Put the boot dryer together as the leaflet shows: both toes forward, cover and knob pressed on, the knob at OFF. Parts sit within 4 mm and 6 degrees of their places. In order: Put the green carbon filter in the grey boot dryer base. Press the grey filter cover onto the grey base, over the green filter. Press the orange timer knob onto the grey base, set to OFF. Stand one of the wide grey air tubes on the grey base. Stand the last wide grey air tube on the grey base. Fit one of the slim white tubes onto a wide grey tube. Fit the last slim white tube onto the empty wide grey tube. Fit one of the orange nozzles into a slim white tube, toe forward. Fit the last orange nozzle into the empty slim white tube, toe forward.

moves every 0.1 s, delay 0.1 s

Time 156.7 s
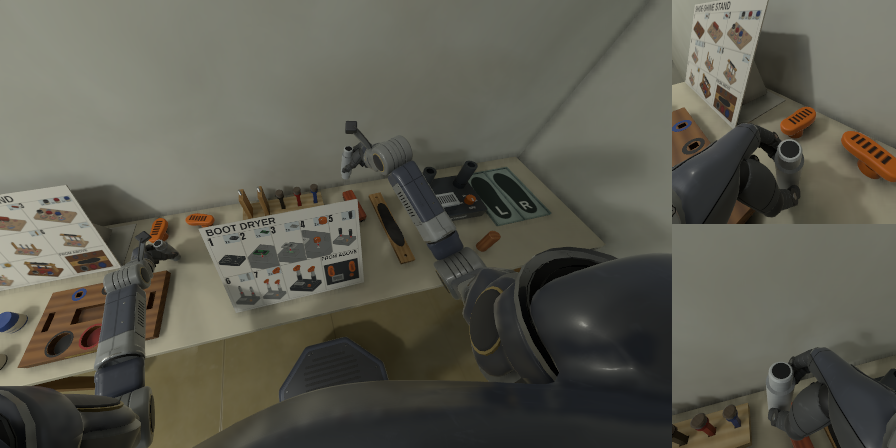C556 R511621387446582520535500594028t516524624i524567625m506567625r490543556l478542551e571618296 L358672336516582555596500471033t515478624i524430625m506430625r490460566l479461560e412624231

Li500499500m500505500
Lt501488498i499506499m500504499r500500499l500500499
Lt502474493i499513497m500509496r500500497l501500497
Lt502472492m500509496
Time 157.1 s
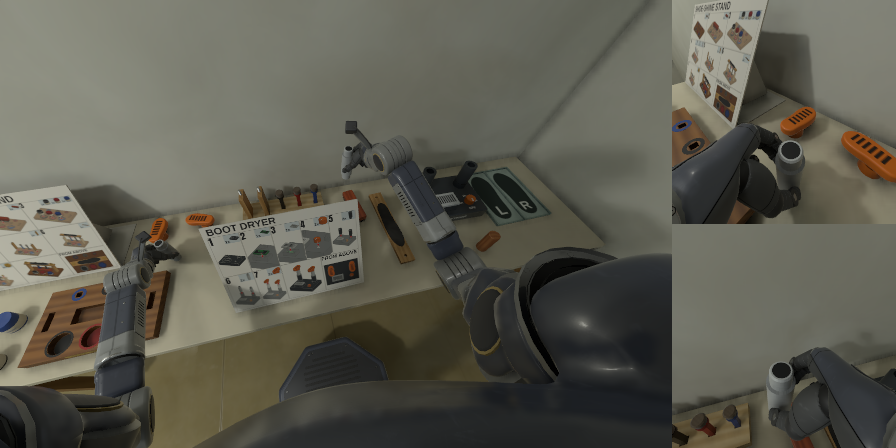C556 R511621387446582520535500594028t515525624i523568625m505567625r490543556l478542551e571618296 L358672336516582555596500471031t515478624i524432625m506432626r490460566l478461559e412624231

L501498499t502477493r500500497
L504489500t502476493i498514496m499512496r500500497l501500497
L508478501t502475493r500500497e499499497
L518468503500502500500r500500497
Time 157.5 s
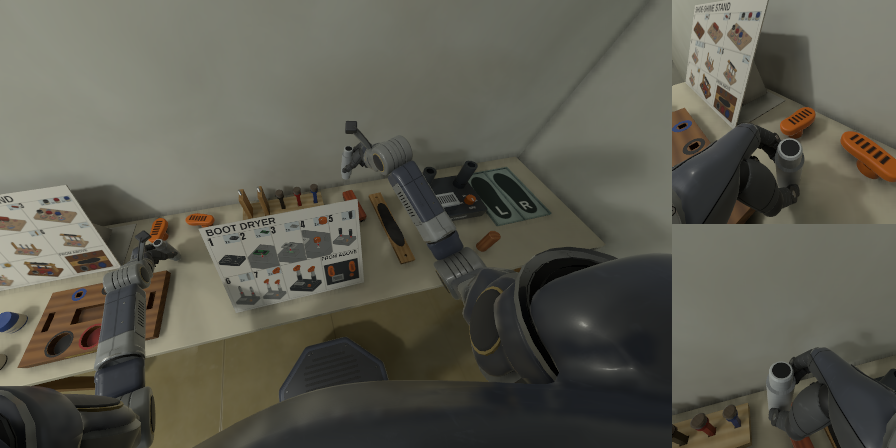C556 R511621387446582520535500594028t515525624i523568625m505567625r490543556l478542551e571617296 L359669336516582555596500471029t515476624i524432626m506432625r490460562l479461556e413624230

L528462505500503500500t502474492m500512495r500500497l500500498
L536461507500505500500t503472491i497515496m500513495l500500498
L538461508500506500500t503469489i497517495m500515494r500499498
L538461508500506500500t503467488i497518494m500516494l500499498e496498503
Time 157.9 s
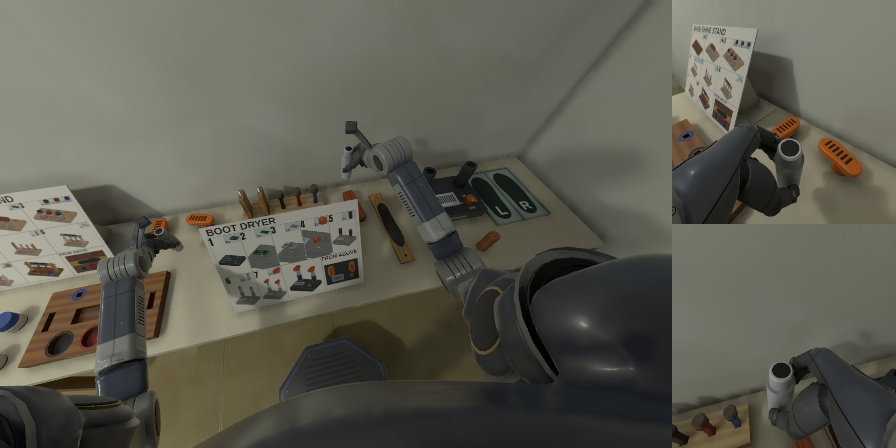C556 R511621387446582520535500594028t515525624i523568625m505567625r490543556l478542551e571618296 L372653339519582554594500466029t515476624i524432626m506432625r491460559l479461553e415625229

L538462508500507500500r499499498e492496505
L538462508500507500500r499499499e490495508
L538462508500507500500r499499499l500499499e488494511
L538462508500506500500e486492515
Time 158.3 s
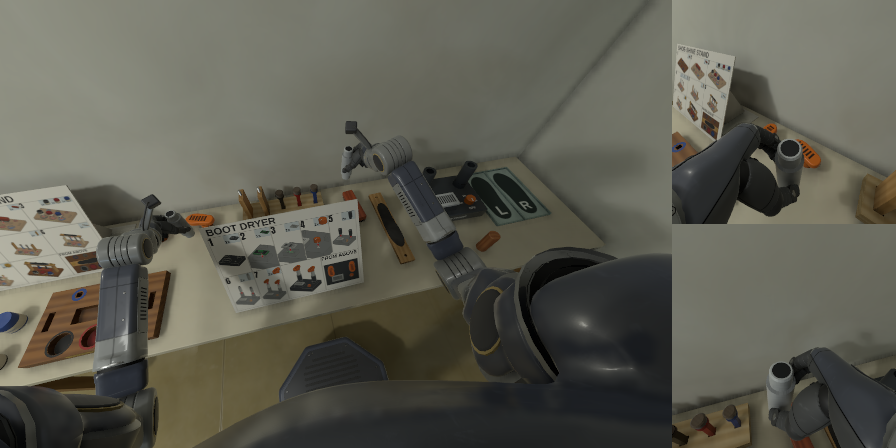C556 R511621387446582520535500594028t515525624i523568625m505567625r490543556l478542551e571618296 L389637343524582552590501457028t515476624i523432625m507433625r490459557l479460551e412624232

L536464508500505499500e485491517
L529470506500504499500r500498499l500499500e488491517
L521479504e491493513
L511489501501501500500
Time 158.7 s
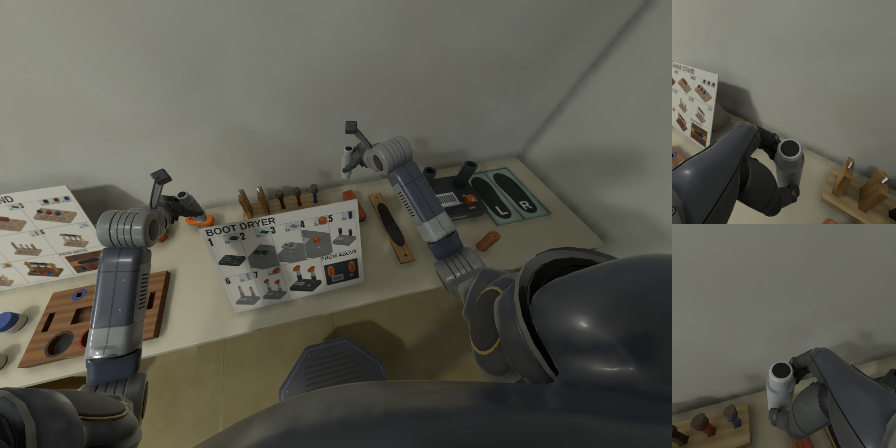C556 R510621387446582520535500594028t515525624i523568625m505567625r490543556l478542551e571618296 L403623346528582550587500451028t515476624i523432625m507433625r490458556l478459551e406620239

L503496499
L501499499
hold
B500499500
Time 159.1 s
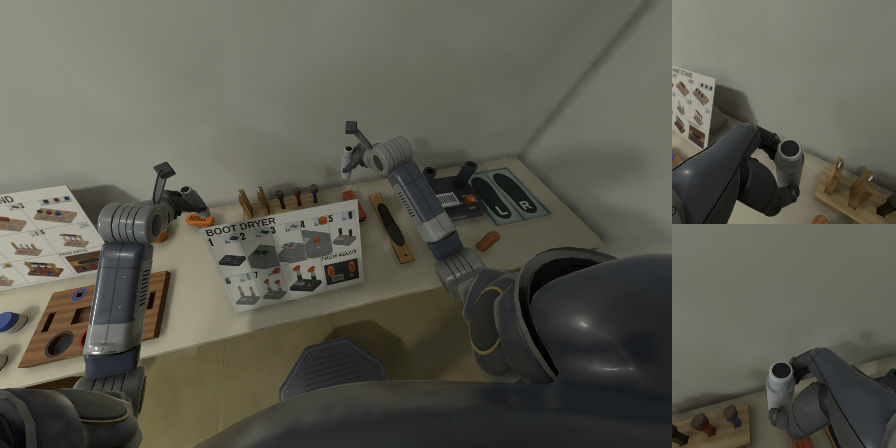C556 R511621387446582520535500594028t515525624i523568625m505567625r490543556l478542551e571618296 L405621346528582550587501451028t515476624i523432625m507433625r490457556l478458551e406620239

B501495500
B502488500
B503479500
Rt502533488 B504470500
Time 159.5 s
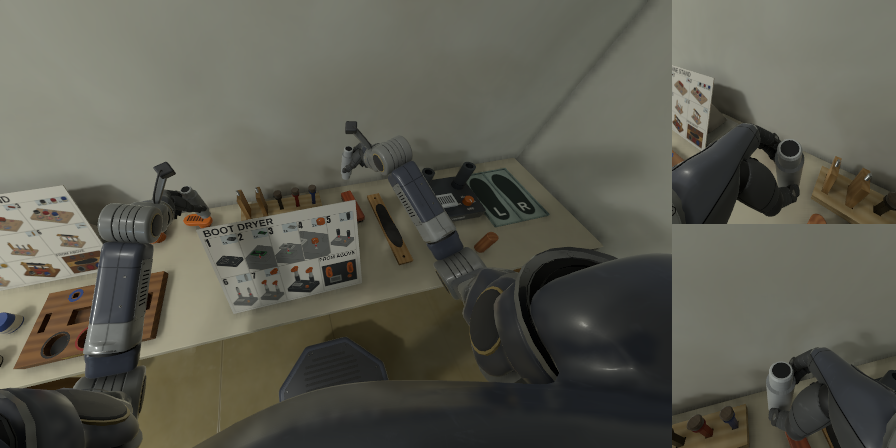C556 R511621388446582520535499594028t515525624i523568625m505567625r490543556l478542551e572618296 L405621347528582550587500451028t515476624i523432625m507433625r490457556l478458551e408620240

L504498500 B505462500
B507455500
B508449500
B508443500
